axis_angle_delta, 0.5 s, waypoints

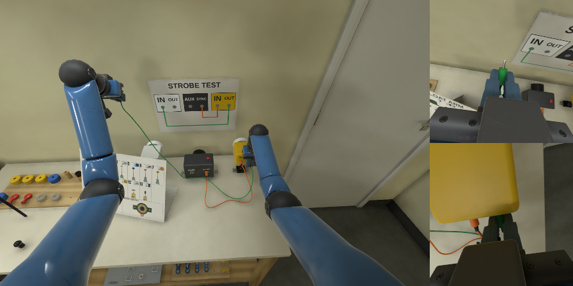R 716 -214 148, 13 1 -99, 0 -100 -1, 12. L 760 322 508, 74 0 -67, 0 -100 0, 12. Base. Camera 113 -4 841, 74 -4 -67, -5 -100 0

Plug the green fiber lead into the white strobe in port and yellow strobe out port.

right position: 1.1 0.0 0.0; rotation: 0.00 -1.00 0.07 0.4; gripper: 0.0
left position: 0.1 0.0 -0.1; gripper: 0.0
base: 0.0 0.0 0.0
